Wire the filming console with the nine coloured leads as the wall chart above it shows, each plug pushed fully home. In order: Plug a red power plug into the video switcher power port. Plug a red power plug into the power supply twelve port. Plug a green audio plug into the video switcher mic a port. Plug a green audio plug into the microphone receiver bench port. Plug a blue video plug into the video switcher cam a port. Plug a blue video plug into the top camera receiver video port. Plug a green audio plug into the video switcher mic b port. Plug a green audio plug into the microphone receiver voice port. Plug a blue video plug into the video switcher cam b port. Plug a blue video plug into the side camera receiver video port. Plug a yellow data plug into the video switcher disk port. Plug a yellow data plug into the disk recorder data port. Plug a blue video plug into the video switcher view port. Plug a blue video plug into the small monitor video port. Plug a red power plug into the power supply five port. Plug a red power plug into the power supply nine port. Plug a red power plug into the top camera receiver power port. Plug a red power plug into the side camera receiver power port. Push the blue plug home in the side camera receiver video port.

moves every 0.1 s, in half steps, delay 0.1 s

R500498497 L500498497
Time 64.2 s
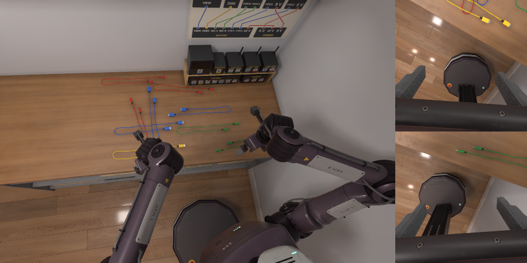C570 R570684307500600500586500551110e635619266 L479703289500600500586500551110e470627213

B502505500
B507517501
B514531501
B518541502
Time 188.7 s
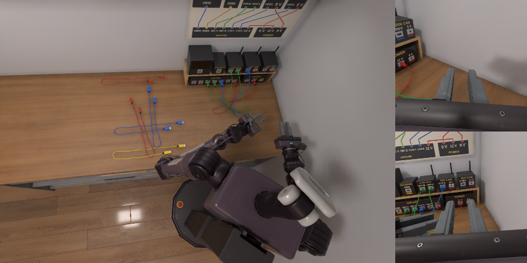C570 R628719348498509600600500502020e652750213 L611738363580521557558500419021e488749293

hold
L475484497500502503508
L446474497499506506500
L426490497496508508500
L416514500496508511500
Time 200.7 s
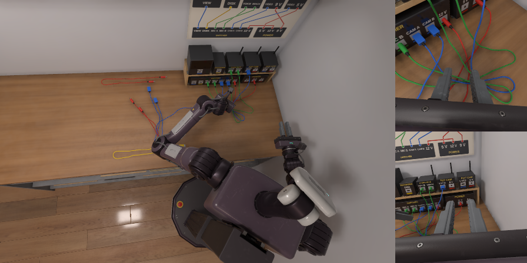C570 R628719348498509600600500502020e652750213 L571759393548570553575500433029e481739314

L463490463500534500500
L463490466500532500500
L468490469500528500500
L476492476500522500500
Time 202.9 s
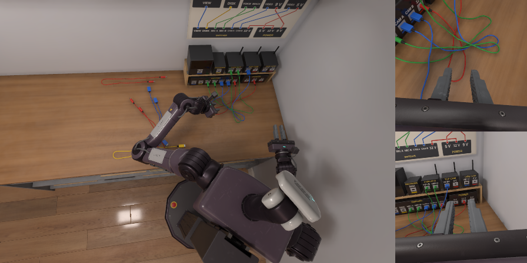C570 R616719341502508600600500498020e629750204 L550756380563570533547500412029e455733308

B457545478
B457546477
B457545478
B460542479
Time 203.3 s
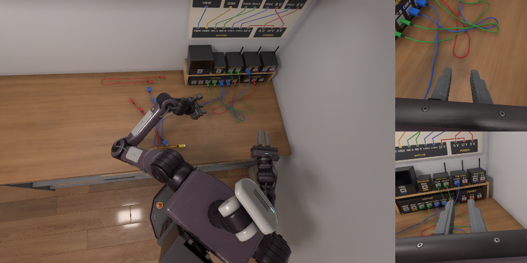C570 R595719333509508599600499491020e599750195 L532756376565570529541499409029e432733311

B464538482
B470532484
B477524488
B485515492
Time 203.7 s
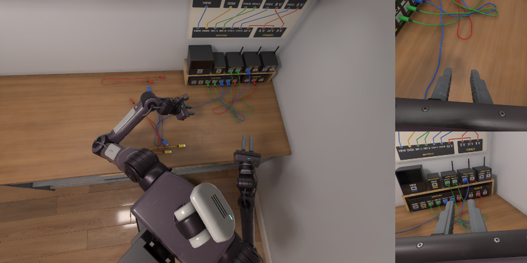C570 R578719327515509599599499485020e578750190 L517756374567570525536499407029e417733314

B493507496
hold
hold
hold
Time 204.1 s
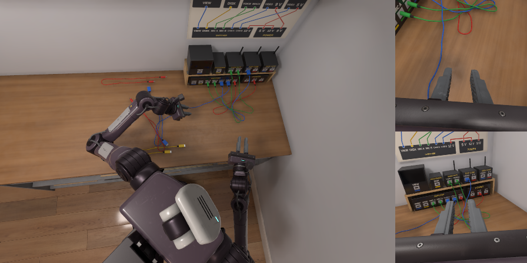C570 R576719326516509598599500484020e575750189 L516756373567570524535499406029e415733314

hold
hold
hold
hold
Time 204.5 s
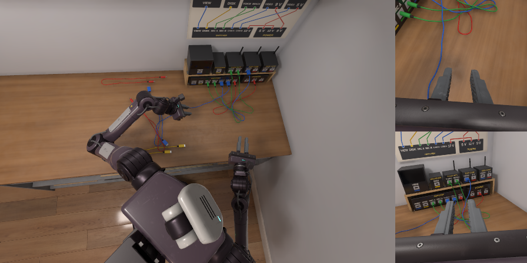C570 R575719326516509598599499484020e575750189 L515756373567570524535499406029e415733314

L493484488500506500500e484480505
L483472478503516500500e469466506
L474484467503524500500e472472497
L470502462500530500500e473476488
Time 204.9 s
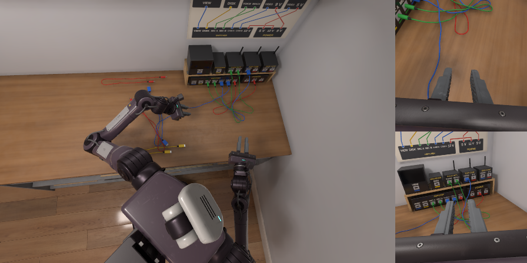C570 R576719326516509598599500484020e575750189 L513753370568570520527501404029e410729314

L468510459500534500500e469468486
L465512456500536500500e467462491
L464512455500536500500e469460494
L462512456500536500500e473456498
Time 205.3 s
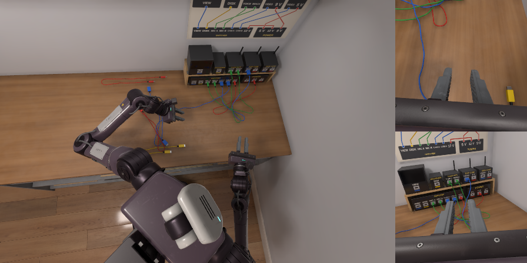C570 R575719326516509598599499484020e575750189 L505756361571570501502500400029e403721311

L462512456500536500500e475452504
L464512457500536500500e479454509
L464512457500536500500e484456512
L461514457501536502500e490462513
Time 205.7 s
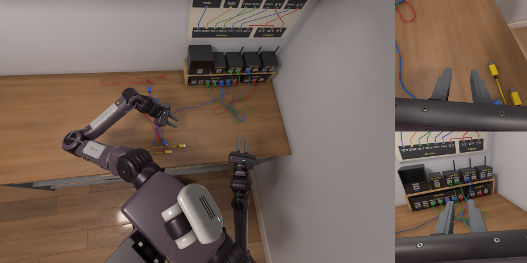C570 R576719326516509598599499484020e575750189 L497759352569570482474500403029e398711311

L461516457501536502500
L462516456498536501500
L462518456498536501500
L465522459500536500500
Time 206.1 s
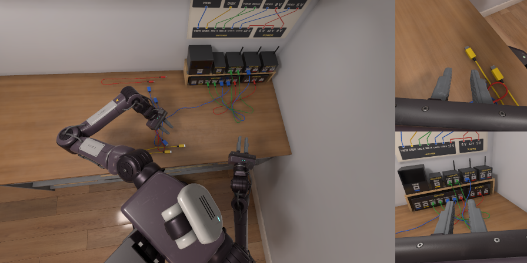C570 R576719326516509598599499484020e575750189 L489762343561570464449500414029e397706314

L474526464500534500500
L484528470501528502500
L492530481501518502500
L500528487500510500500
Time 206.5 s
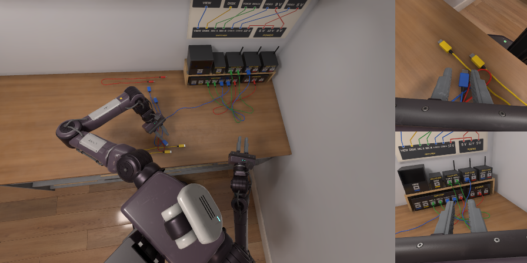C570 R576719326516509598599500484020e575750189 L484769336551571451431500428029e398702319

L502516493
hold
L500498497501500502500
hold
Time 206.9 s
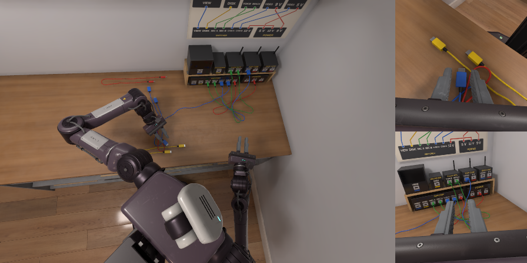C570 R576719326516509598599499484020e575750189 L484772335550570449429500430029e399701320

L500500497
L501516494
L499532493
L499534493
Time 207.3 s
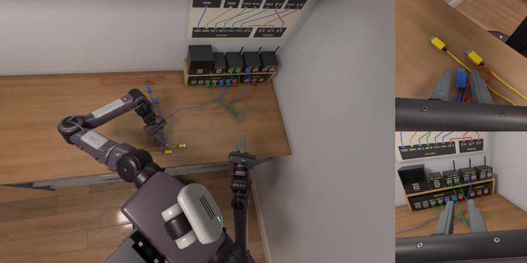C570 R576719326516509598599499484020e575750189 L484774334549571449428500430029e399701321

L498528494
L499520496
L500512497
Le503490510
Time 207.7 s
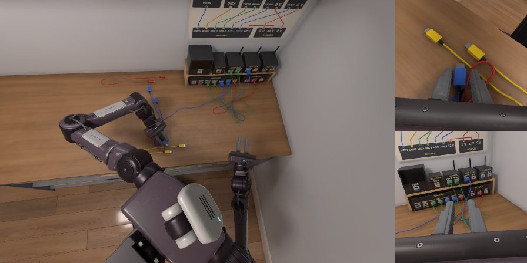C570 R576719326516509598599499484020e575750189 L484780334549571449428500430029e400700323

hold
hold
L500498497500500500471
hold
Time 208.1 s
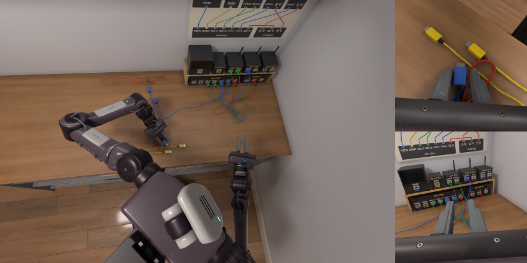C570 R576719326516509598599499484020e575750189 L484781334549571449428500430029e400699323

hold
hold
hold
L499500498
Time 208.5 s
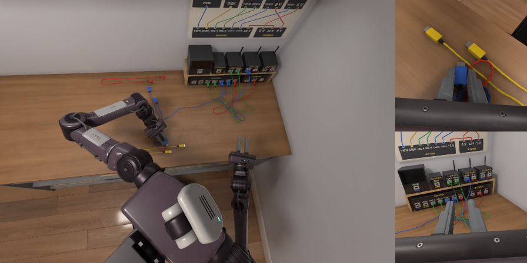C570 R576719326516509598599499484020e575750189 L484780334549571449428500430019e400699323

hold
hold
hold
hold
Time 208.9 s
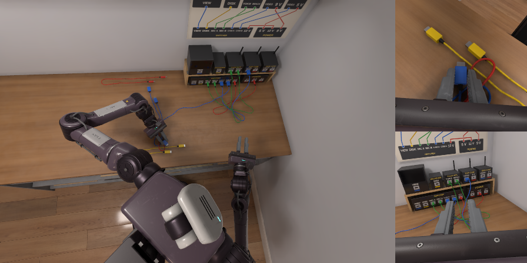C570 R576719326516509598599499484020e575750189 L484781334549571449428500430019e400699323

hold
hold
L500482497502496499500
L500464497502492499500
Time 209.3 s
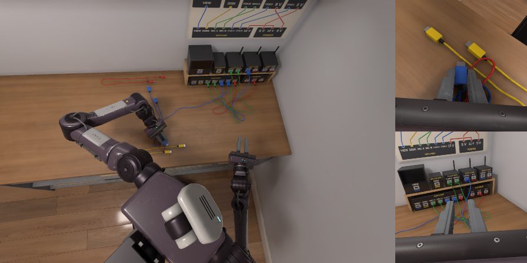C570 R576719326516509598599500484020e575750189 L484779334550571450429500429019e399700322

L504456502500484500500
L513456510500476500500
L525460521500468500500
L532464531500464500500
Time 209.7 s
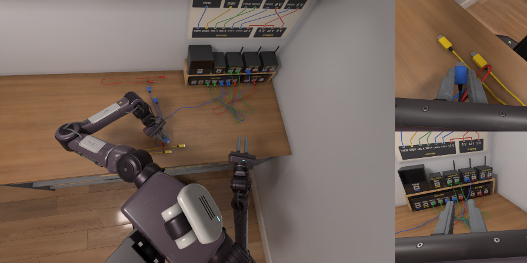C570 R575719326516509598599499484020e575750189 L487770337558571460443500418019e396706312

L538472539500464500500
L541476542500464500500
L541480542500462500500
L541484542502462499500
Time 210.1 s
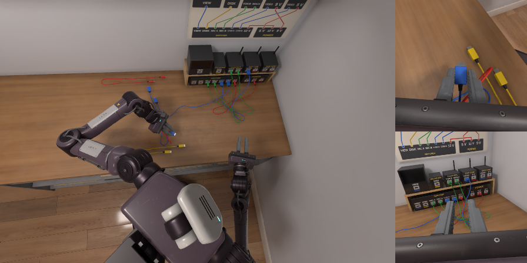C570 R576719326516509598599499484020e575750189 L495765346567571477468500405019e397711310

L541486542502462499500
L541484542502464499500
L541486542502464499500e509508511
L540486544500462500500
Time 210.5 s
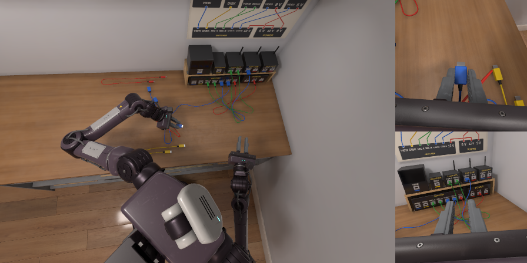C570 R576719326516509598599499484020e575750189 L504762356571571497496500400019e399714310

L539486543500462500500
L538484541502464499500
L536486543502464499500
L536486543500464500500
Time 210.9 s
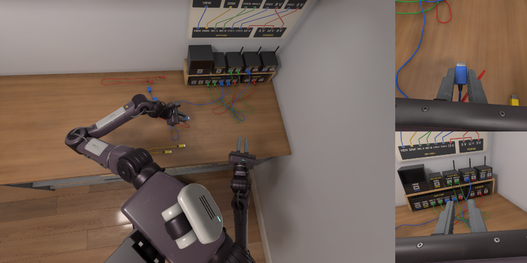C570 R576719326516509598599499484020e575750189 L513760366569571517524500403019e402715316

L537486540500464500500
L533486535502468499500
L525488529502474499500e520478541
L517490522500480500500e516478536
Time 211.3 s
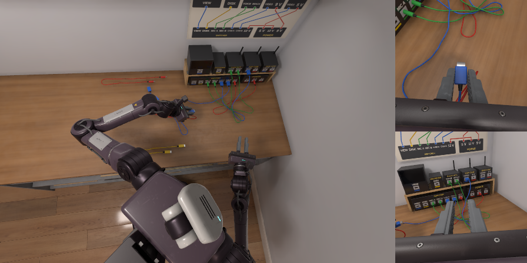C570 R576719326516509598599500484020e575750189 L520757375563570533547500412019e406712325

L509494511
L501498502500496500500
hold
L499498496
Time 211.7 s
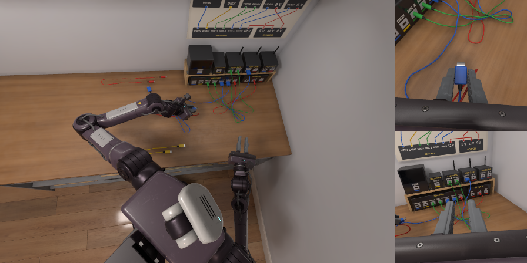C570 R576719326516509598599499484020e575750189 L521757377561571536551500414019e407711327

hold
B505497497
B514490492
B525481485
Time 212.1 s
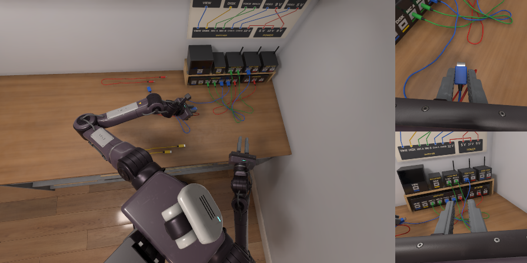C570 R578719326517508598599499483020e577750189 L525757377562570535550500413019e411711329

L509500498501500502500 B535473479
L509498498 B543468475
B547465472
B547464471
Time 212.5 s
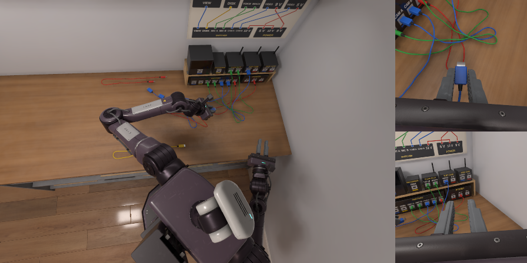C570 R609719323524509597597500476020e596750186 L559757378564571531544500410019e441711339

L496498498 B545466473
B539470476
B531476481
B522484487
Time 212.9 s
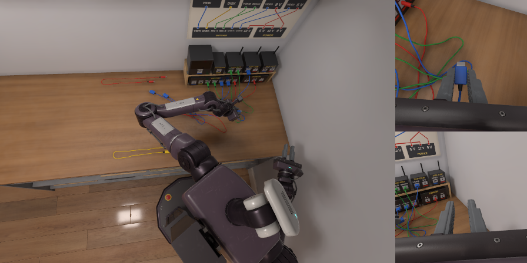C570 R637719317531509595595500469020e614750182 L591757376565571526537500407019e470711345

B511492493
hold
hold
hold
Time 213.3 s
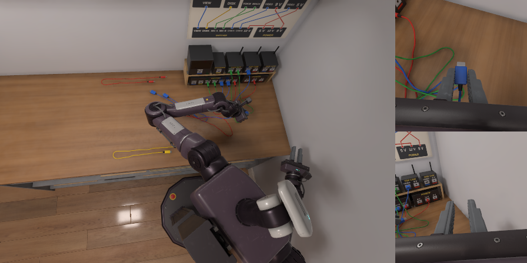C570 R640719316532508594595499468020e616750181 L595757375566570526536500407019e475711346

hold
hold
hold
hold
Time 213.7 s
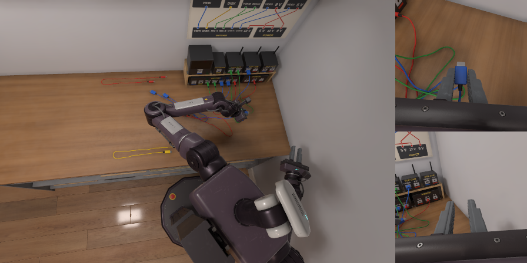C570 R641719316532509594595500468020e616750181 L596757375566571525536500407019e475711346

hold
hold
L506476508500494497500
L513456520502486493500
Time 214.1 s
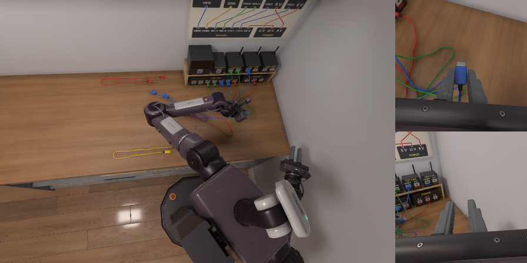C570 R640719316532509594595499468020e616750181 L596755376566570527537500407019e475711347

L522460528505478491500
L529476533507472489500
L534484539507468487500
L534484542507466487500
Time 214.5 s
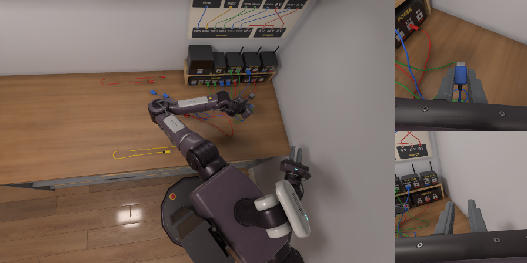C570 R641719316532509594595499468020e616750181 L602749384565563543555500417019e481712350

L534482542508466488500
L534482542508464491500
L535484541508464494500
L535484541506464495500
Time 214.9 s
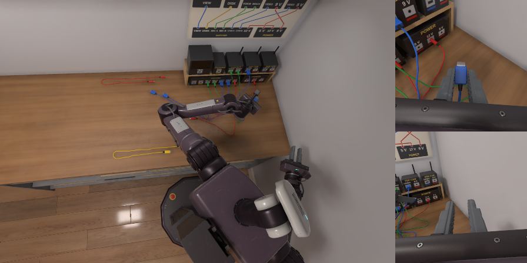C570 R640719316532509594595499468020e616750181 L610746394554556562576500435019e493724351

L534484542503464498500
L532484544502464499500
L532486541500464500500
L531486539497464502500
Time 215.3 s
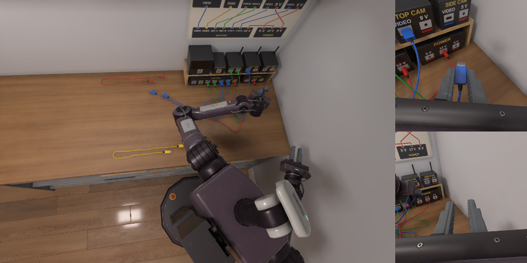C570 R641719316532509594595500468020e616750181 L617743404535555576591500458019e511729353

L530488540494464502500
L528490542491464502500
L525494541490466503500
L524496540488468502500
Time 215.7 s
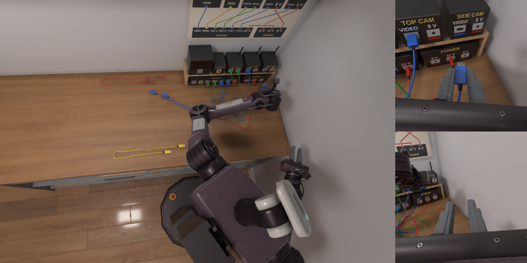C570 R641719316532509594595500468020e616750181 L624742414513561578599500484019e531728355

L520500541487466500500
L515506542484468500500
L513512546487474500500
L510516551492480499500
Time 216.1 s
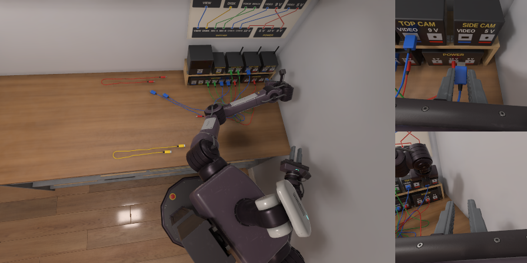C570 R641719316532509594595500468020e616750181 L628744424494569572600500508019e547722354

L504512550496490498500
L501508543499498498500
L498502530
L498498517
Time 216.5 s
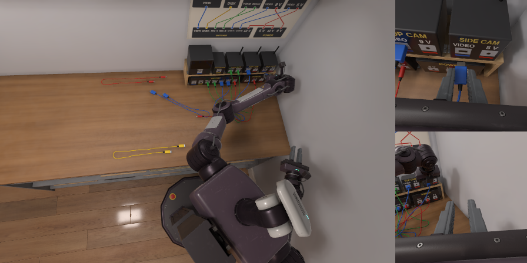C570 R641719316532509594595500468020e616750181 L628746434491571570599500513019e553716355

L498498507
hold
hold
hold
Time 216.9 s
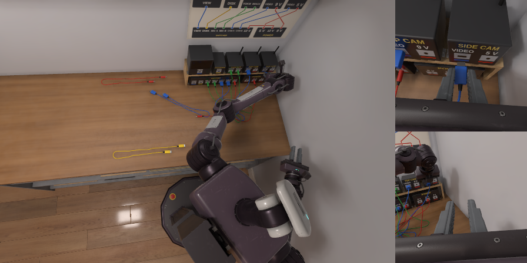C570 R641719316532509594595500468020e616750181 L628746435491571570599500512019e553716355

L497494502
L496492508
L497494510
L497496510
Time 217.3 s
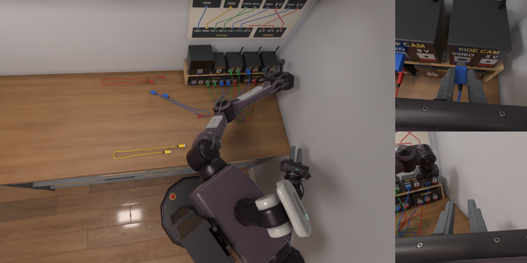C570 R641719316532509594595500468020e616750181 L628745437491571570599500513019e554715355

L497496510
L497498512
L495500519
L493500523
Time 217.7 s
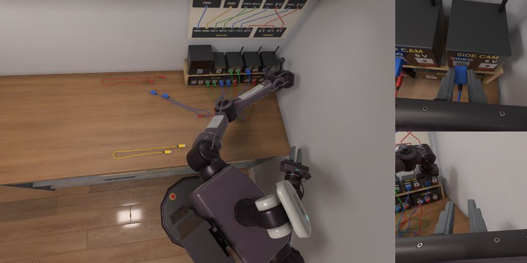C570 R641719316532508594595500468020e616750181 L628745439491571570599500512019e555713355

L493500521
hold
L497500502
L498498497
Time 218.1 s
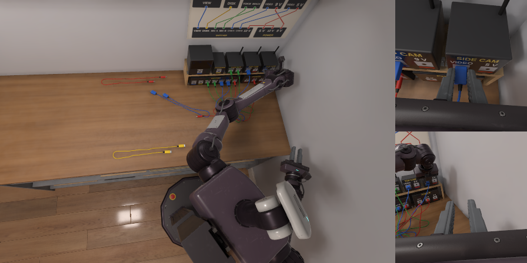C570 R641719316532508594595500468020e616750181 L628745440491571570599500512019e555713355

L496498495
hold
hold
hold
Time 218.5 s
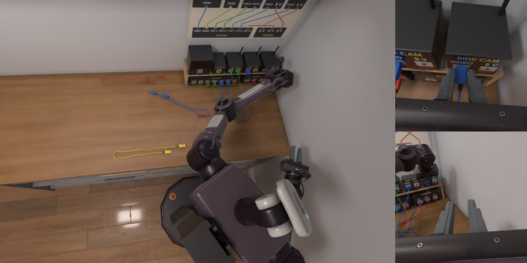C570 R641719316532509594595500468020e616750181 L628745440492571570599500512019e554714356

hold
hold
hold
hold
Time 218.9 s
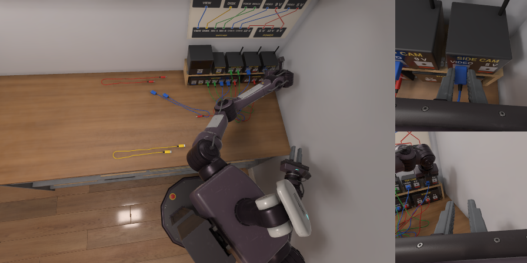C570 R641719316532509594595500468020e616750181 L628745440492571570599500512019e554714356

hold
hold
hold
hold
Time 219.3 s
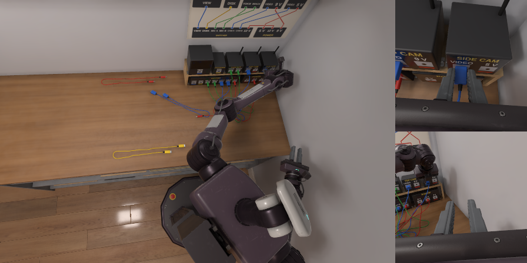C570 R641719316532509594595500468020e616750181 L628745440492570570599500512019e554714356

hold
hold
hold
hold
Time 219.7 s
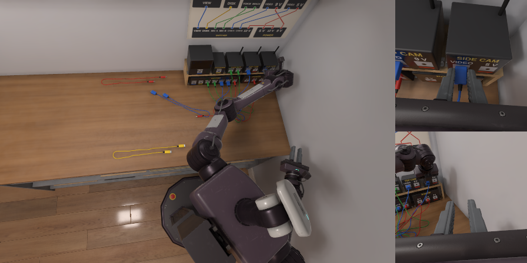C570 R641719316532509594595500468020e616750181 L628745440492570570599500512019e554714356

hold
hold
hold
hold
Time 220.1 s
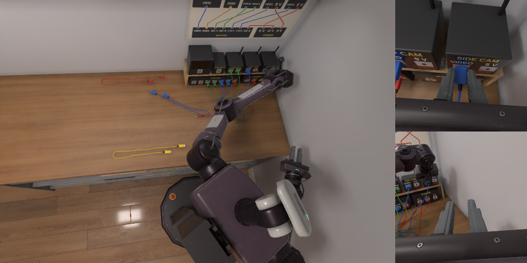C570 R641719316532509594595500468020e616750181 L628745440492570570599500512019e554714356

hold
hold
hold
hold
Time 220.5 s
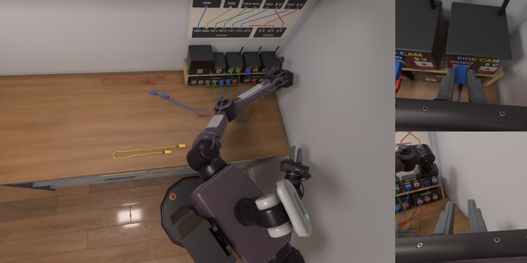C570 R641719316532509594595500468020e616750181 L628745440492570570599500512019e554714356

hold
hold
hold
hold
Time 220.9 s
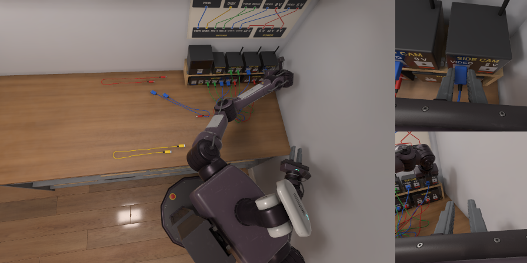C570 R641719316532509594595500468020e616750181 L628745440492570570599500512019e554714356

hold
hold
hold
hold
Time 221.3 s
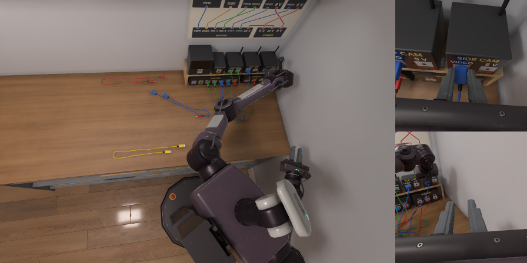C570 R641719316532509594595500468020e616750181 L628745440492570570599500512019e554714356

hold
hold
hold
hold
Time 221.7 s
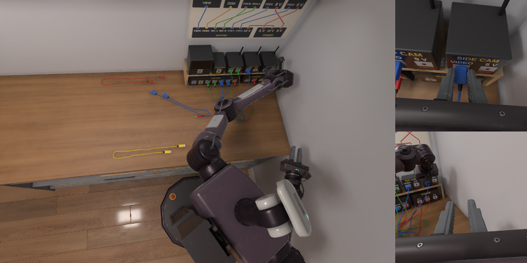C570 R641719316532509594595500468020e616750181 L628745440492570570599500512019e554714356

hold
hold
hold
hold
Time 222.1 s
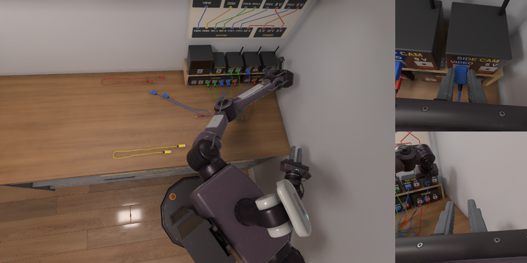C570 R641719316532509594595500468020e616750181 L628745440492570570599500512019e554714356

hold
hold
L496498495500498500510
hold
